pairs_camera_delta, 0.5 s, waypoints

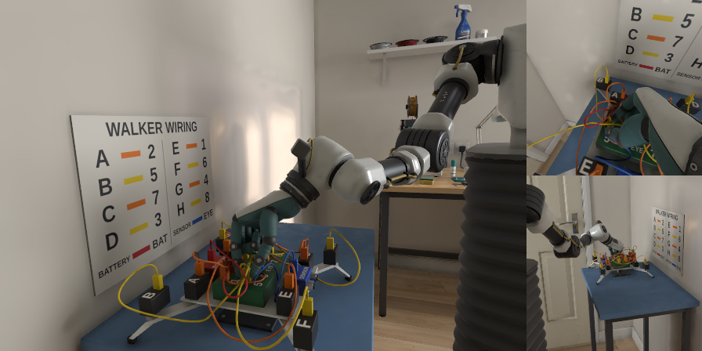R -24 148 491, -15 92 -35, -94 -2 34, 0, tips 15 37 125, 16 58 126, 6 45 63, -10 43 56, -22 41 51. Base. Camera 324, -4 -99 -16

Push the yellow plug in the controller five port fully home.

position x=+1 y=+5 z=+0 rotation rx=+0.0 ry=-1.0 rz=-0.2 thumb thumb_x=+5 thumb_y=+35 thumb_z=-18 index index_x=+7 index_y=-35 index_z=-19 middle middle_x=+0 middle_y=+0 middle_z=+0 ring ring_x=+0 ring_y=+0 ring_z=+0 little little_x=+1 little_y=-1 little_z=+1 | base forward=+0 left=+0 turn_left=+0.0
